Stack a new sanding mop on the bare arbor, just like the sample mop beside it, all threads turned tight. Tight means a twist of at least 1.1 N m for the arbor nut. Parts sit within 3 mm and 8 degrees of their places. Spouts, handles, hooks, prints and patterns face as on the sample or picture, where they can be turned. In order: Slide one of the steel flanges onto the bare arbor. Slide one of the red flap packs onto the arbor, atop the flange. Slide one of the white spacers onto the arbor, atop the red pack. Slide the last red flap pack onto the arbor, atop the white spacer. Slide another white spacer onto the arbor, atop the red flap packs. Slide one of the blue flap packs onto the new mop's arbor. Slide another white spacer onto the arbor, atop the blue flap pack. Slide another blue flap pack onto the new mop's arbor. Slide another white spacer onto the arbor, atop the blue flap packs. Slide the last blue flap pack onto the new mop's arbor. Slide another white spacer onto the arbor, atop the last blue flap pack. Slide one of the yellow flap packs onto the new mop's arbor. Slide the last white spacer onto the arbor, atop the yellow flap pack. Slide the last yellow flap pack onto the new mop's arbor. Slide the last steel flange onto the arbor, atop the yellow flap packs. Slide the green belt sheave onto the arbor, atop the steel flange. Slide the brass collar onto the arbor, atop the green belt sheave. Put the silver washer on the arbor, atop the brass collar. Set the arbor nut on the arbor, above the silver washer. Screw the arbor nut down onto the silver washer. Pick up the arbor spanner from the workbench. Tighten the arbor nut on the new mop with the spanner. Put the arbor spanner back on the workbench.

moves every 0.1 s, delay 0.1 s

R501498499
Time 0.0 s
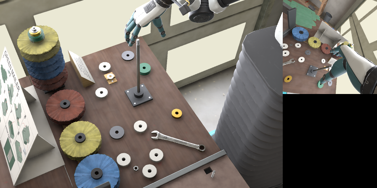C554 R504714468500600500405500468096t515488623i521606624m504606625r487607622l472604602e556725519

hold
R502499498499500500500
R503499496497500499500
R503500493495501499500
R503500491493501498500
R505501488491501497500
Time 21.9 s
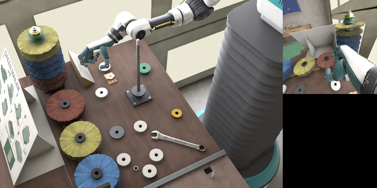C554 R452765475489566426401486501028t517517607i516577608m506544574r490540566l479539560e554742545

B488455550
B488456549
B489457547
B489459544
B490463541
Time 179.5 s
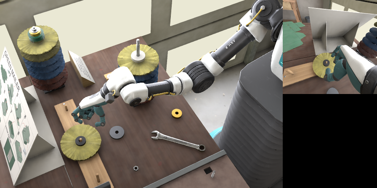C554 R449782420489588455402498519028t516517607i516577608m506543575r490540566l478539560e553761464

R479533494498502501500
R483531496498502500500
R489527499498501500500
R494521501498501501500
R498511502
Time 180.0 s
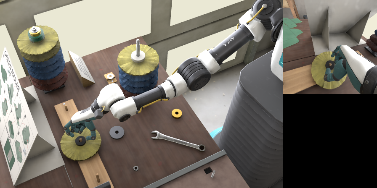C554 R442798417488587452402498521028t516517607i516577608m506543575r490540566l478539560e548753461

R500502502
hold
hold
hold
R501503500
R501507500500500499500
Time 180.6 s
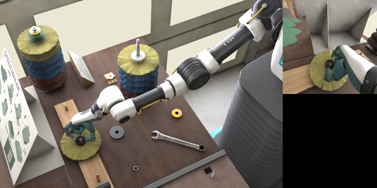C554 R441799417487587452402498521028t516517607i516577608m506543575r490540566l478539560e548752461

R502509500
R502507500
hold
R502500500
hold
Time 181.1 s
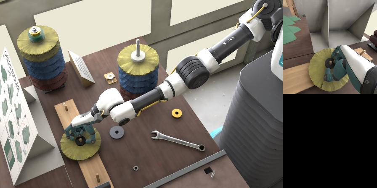C554 R441803417488587452402499521028t516517607i516577608m506543575r490540566l478539560e547750461

Rt500505500i500495500
hold
Rt500505500i501495500
Rt500502500i501495500
Rt499498500i501495500
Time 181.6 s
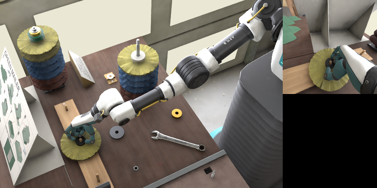C554 R441803417488587452402499521023t517520607i517572608m506543575r490540566l478539560e547750461

Ri500498500
Rt499504499i500496498m500500499r500500499l501500499
R503499500t500511498i501492497m500500497r500500497l501501497
Rt500515496i502488494
Ri502488495m500500497r500500497
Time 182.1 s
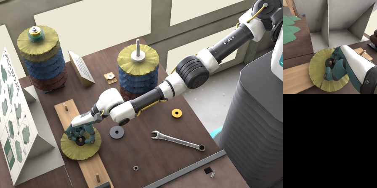C554 R441803417488587452402499521021t517520606i517569607m506543574r490540565l479539559e547750461

Rt501515495i503485494m500500497r500500497l500500498
Rm500500497l500500498
Rt500515495m500500497r500500497l500500498
Rm500500497r500500497l501501498
hold
R502498500m500500497r500501497l500501498
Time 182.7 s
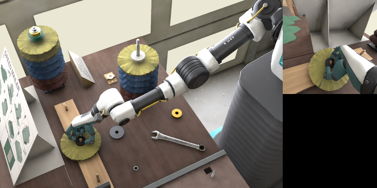C554 R441803417488587452402499521020t518521607i518570608m506543568r490540560l479540554e547750461

R502493500
R502486500t499513496i501487495m500500497l500500498
R501474500t499508497i501491497m500501498r500501498l500501498
R502466500t499507497i500493497m500501498
R504461500m500501499r499501499
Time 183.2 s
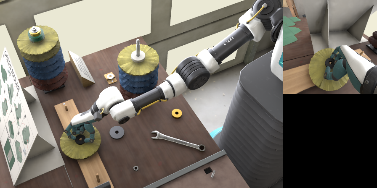C554 R441797417488587452402499521020t518521607i517570608m506544564r490541556l478541551e548752462

R507461501m500501499r499502500
R513462502500499500500i501492497
R521464503500498500500
R528465506500497500500
R532464508500496500500t500508497i502490496
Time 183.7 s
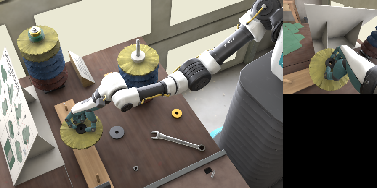C554 R447778418489587452402499520021t517522607i517570608m506545562r490543556l478542551e551759464

R535463511500494500500t500510496i502489495
R538463514500493500500t500511496i502487495
R540462517500491500500t500513495i502486494
R541461519500491500500t501514495i503485494
R541460520500490499500
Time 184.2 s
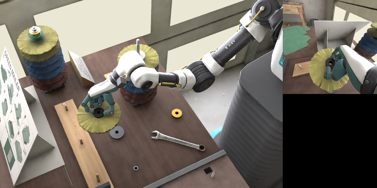C554 R466760425494587450400498509021t517522607i517570608m506545562r490543556l478542551e555767471

R540461521500489499500t500514495
R539461523500488500500
R538462524500488500500
R533464523499488500500
R527466521499487500500
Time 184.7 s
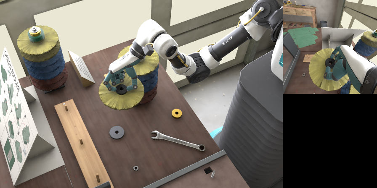C554 R486741437503586450401497490021t517522607i518570608m506545562r490543556l478542551e550766486

R522467519500486499500
R517467517501486499500
R513465516500486499500
R510463517500485499500
R507463520500485499500
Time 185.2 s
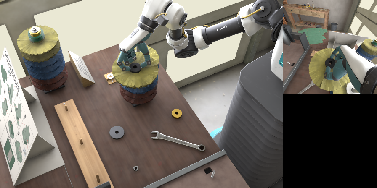C554 R496725447515587453406498466021t517522607i518570608m506545562r490543556l478542551e541751509

R504466523500484499500
R502472529499482500500
R501478533499481500500t500513495i501487494r500500499
R500485537499481500500t500511496i501488495
R500492537499480500500t500510496i501489496
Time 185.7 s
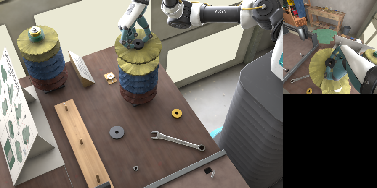C554 R497712460528587459419499442021t517522607i518570608m506545562r490543556l478542551e539736526

R500502534499480500500t500506497i501493497
R500509528500481500500t500508497i502491497
R500516518500485500500t500509496i502490496
R501517508500489500500t500508497i502491497
R502511502500494500500t500507497i501492497
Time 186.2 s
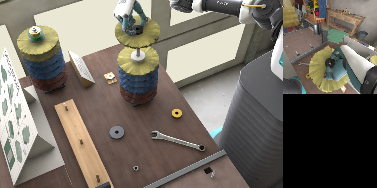C554 R497716476540586470444498418021t518522607i517570608m506545562r490543556l478542550e543729538

Rt500506497
hold
R502498500501500500500
R501498500
hold
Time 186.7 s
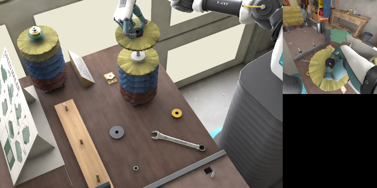C554 R497718477542586472446498416021t518522607i517570608m506545562r490543556l478542550e543729538

hold
R502502499
R503506498499499501500
R503508498
R502509499
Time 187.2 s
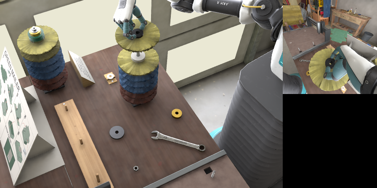C554 R497720476542586472447498415021t518522607i517570608m506545562r490543556l478542550e545730540

R501512500
R501516500
R501518500
R502520499
R502524499
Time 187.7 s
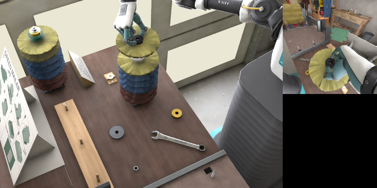C554 R497729476542586472447497415021t518522607i517570608m506545562r490543556l478542550e549730545

R501528499
R501524499
R501517499t499505498i501494498
R501508499t499502499i500498499
Rt500499500i500501500
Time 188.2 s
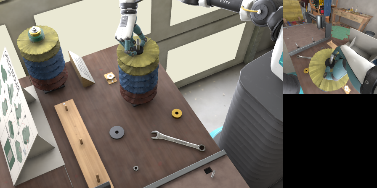C554 R497741476542586472447497415021t518522607i517570608m506545562r490543556l478542550e552730549

Rt500496500i500503500
Rt499494500i500506500
Rt498493501i499508500m500499505r500498504l500498504
Rt498498500i499505500m500498507r500499504l500499503
Rm500498508r500498507l501498506
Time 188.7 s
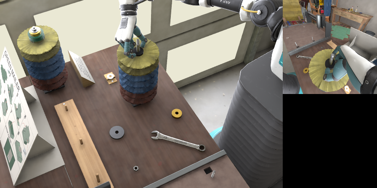C554 R497741476541587472447497415029t517516607i517575608m506545563r490542556l478541551e552730549

R502498500i500500499m500500506l501499503
Rm500500505r500500504l500500502
Rm500501503r500500502l500500502
Rr500500502
Rr500500502
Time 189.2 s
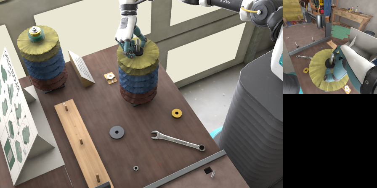C554 R497741476541587472447497415030t516516607i516577607m506544574r490541564l478539558e553730550

Rr500500502l500500502
R497495502
R489488507r500499501
R483482510500502500500t499495506i499506508l501500501
R481481510501505500500
R481482505501510500500
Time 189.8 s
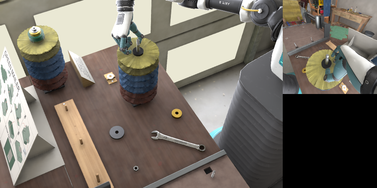C554 R493738479541586471446497416031t516515608i516579609m506544574r490540566l478539559e549732545

R480483498501515500500t500498502
R479484491501519500500t500499501
R480486484500520500500
R484488477500520501500
R491491472500519502500
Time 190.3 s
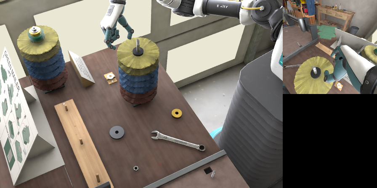C554 R480730475532587461424499436038t515511614i515584615m506544574r490540566l479539560e543737533

R499495468500520502500
R506499467500520502500
R511503468500519502500
R514506469499518503500
R514509471499517503500
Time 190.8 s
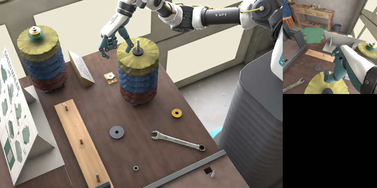C554 R480729459513587453406496466038t515511614i515584615m506544574r490540566l479539560e543749520

R513510474499515502500
R511511476499513502500
R508511477500512501500
R506512478500512500500
R503514477501511499500
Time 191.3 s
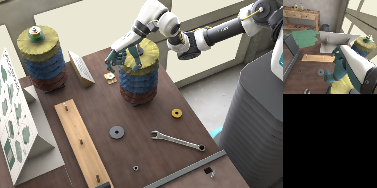C554 R485736446498586450401493491038t515511614i515584615m506544574r490540566l479539560e548764494

R501517477502511499500
R498520475502512498500
R496526475502513498500
R494533475503515498500
R493542478503516498500
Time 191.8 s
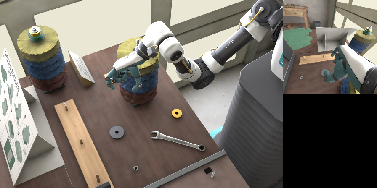C554 R483747434491588453401496512038t515511614i515584615m506544574r490540566l479539560e560770467

R492548482502517498500
R492554489500517499500
R493554495499516500500
R493555500499516500500
R494555503498515500500
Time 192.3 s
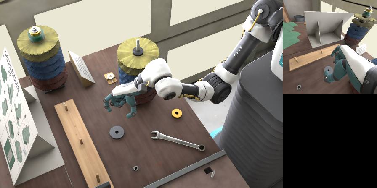C554 R478774427480589458408499540038t515511614i515584615m506544574r490540566l479539560e574777462

R494554505498515501500
R495553507498516501500
R497546506498515501500
R499534503498511501500
R500520501498507501500
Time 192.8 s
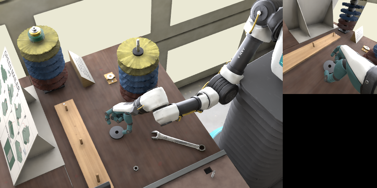C554 R475801430469587462422500563038t515510614i515583615m506544574r490540566l479539560e580782465

R501509500
hold
hold
R502503501501501500500
R502509502t501504496i501495493
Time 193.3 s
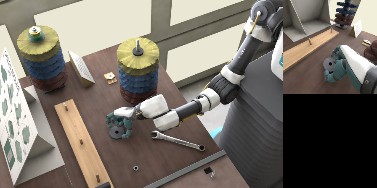C554 R475805430467586462425500566038t515510614i515583615m506544574r490540566l479539560e581782465

R502508501t501505493
Rt501505494i501496494
R501498500t499499501i499500501
Rt499503503i500495501m500500499r500500498l500500499
Rt499504502i500494500m500500497r500500497l500500497
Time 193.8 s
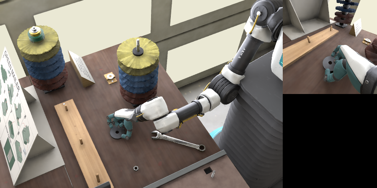C554 R475808431467587463425500567033t516514609i516580610m506544574r490540566l479539560e581782466

Rt500507497i501493496
Rm500500497r500500497
Rt500507497i501493496m500500498r500501498l500500498
Rt500508498i501492497m500500498r500501498
Rt500509499m500500498r500501498l500501498
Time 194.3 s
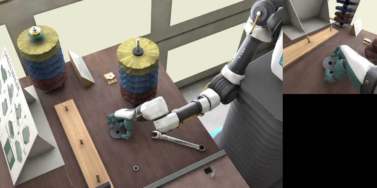C554 R475809431467587463425500567032t515514609i516579608m506544570r490540562l478540556e581782466

hold
Rt501511498i502490497
hold
Rt501512498i502489497m500500499r500501499l500500499
R501497500
